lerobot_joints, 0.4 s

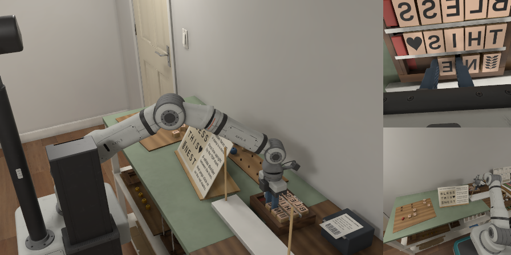R joints 115 57 65 0 58 -23, -231 -627 54, 0 0 -100, -100 3 0, 27. Torso joints 546. Base. Camera -1179 66 978, 82 -34 -46, -41 -91 -5
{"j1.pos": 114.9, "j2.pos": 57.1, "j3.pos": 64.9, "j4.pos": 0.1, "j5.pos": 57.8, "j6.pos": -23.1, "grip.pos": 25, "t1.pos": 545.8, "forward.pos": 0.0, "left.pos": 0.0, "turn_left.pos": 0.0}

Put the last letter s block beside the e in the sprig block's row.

{"j1.pos": 114.8, "j2.pos": 57.2, "j3.pos": 64.9, "j4.pos": 0.0, "j5.pos": 57.8, "j6.pos": -22.8, "grip.pos": 38, "t1.pos": 545.8, "forward.pos": 0.0, "left.pos": 0.0, "turn_left.pos": 0.0}
